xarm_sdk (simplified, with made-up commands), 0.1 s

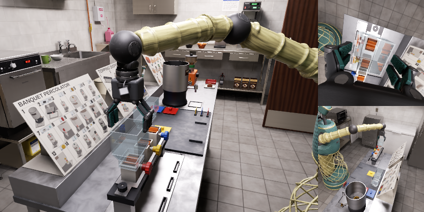R 852 267 309, 0 0 -100, 100 -8 0, 100. Base. Camera 642 829 614, 19 -91 -38, -98 -21 0
arm.set_servo_cartesian([851.7, 267.1, 309.0, -179.9, -0.1, 85.2])
arm.set_gripper_position(757)
base.move(0.0, 0.0, 0.0)

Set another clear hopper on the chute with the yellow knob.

arm.set_servo_cartesian([853.1, 258.5, 339.8, -179.8, -0.2, 85.2])
